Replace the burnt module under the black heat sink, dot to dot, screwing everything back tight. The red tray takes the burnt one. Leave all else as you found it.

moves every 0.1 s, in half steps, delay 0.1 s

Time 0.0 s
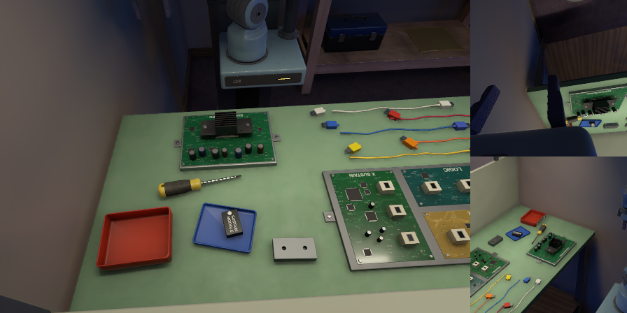C553 R446599452500600500600500505072e505512496

hold
R501502490500502500500
R504504476500508498472
R508508449500516498500
R511510421500524496500
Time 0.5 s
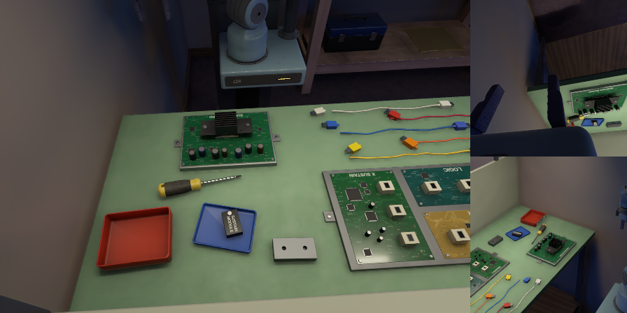C553 R446600448501600500600499500060e504513495

R515514398499530494500
R516516388501534494500
R516516384501534494500
R516516386499534494500
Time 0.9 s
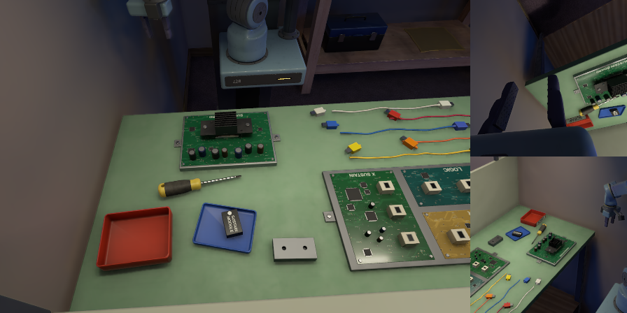C553 R449603426505600500597495477044e495514485

R516516386499536494500
R516516386502534496500
R518518384501534494500
R518522386501534494500
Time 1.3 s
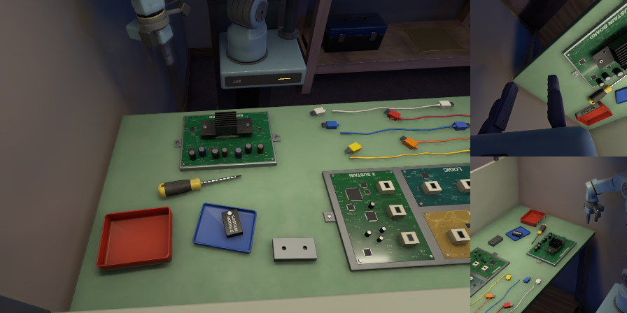C553 R453606401509600500588492453044e485519468

R514526390501534494500
R514532388501536494500
R514536390503536494500
R516538390503534494500
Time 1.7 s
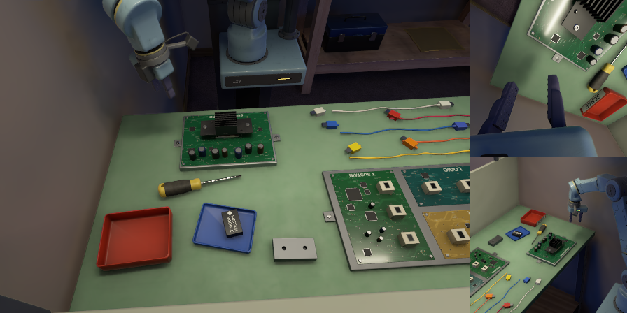C553 R456612376513599499572490431044e480529449

R516538390503534494500
R515538392503534494500
R515536394503534494500
R513536396503532494500
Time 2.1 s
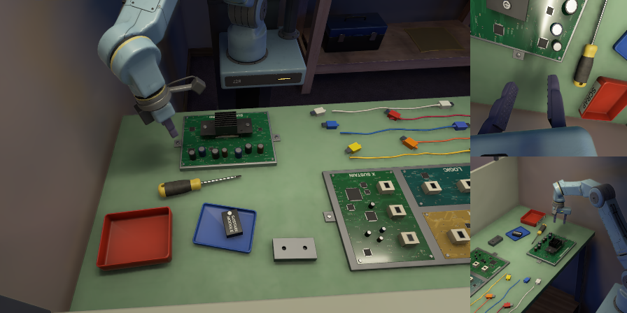C553 R459621353517598499552490415044e478544429

R514536404504530496500
R511534419504528496500
R508530435504526496500
R502524460502518496500
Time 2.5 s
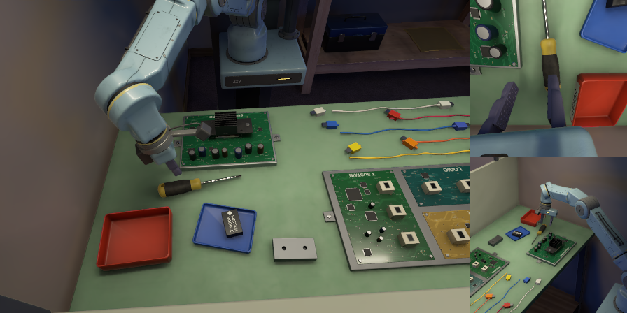C553 R462628333521598498531492405044e479566412

R502518480500512496500
R501508492500506498500
hold
hold
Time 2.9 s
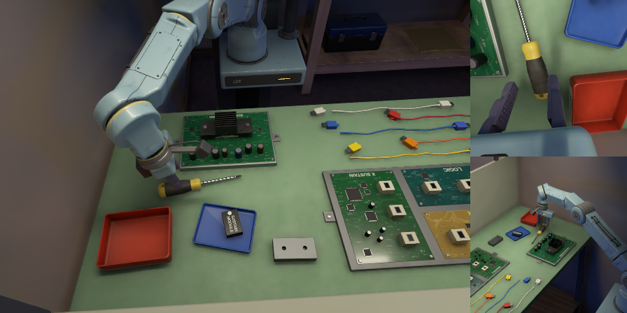C553 R462632329522597497523492403044e478575407

R498500500500500500496
R498506498
R498512496
R497520494
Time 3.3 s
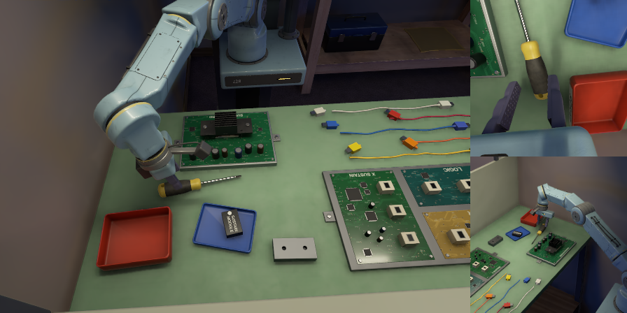C553 R462633329522597497523492403040e478576407

R496526496
R496534498
R498534500
R500528502
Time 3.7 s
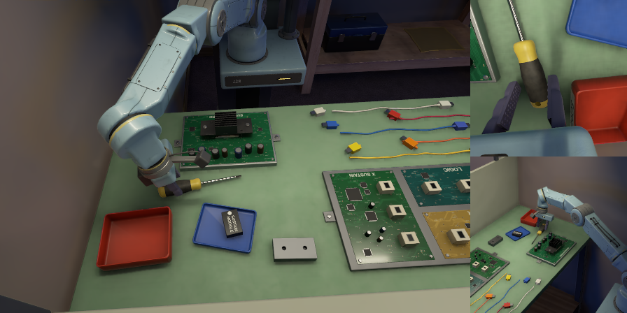C553 R461639328522597497523492403040e478579406

R500522504
R498512504
R498504504
hold
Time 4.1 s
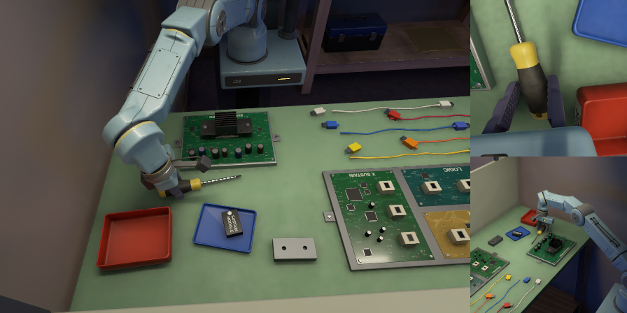C553 R461643329522597497523492403040e477579406

hold
R500502500500500500460
hold
hold
hold
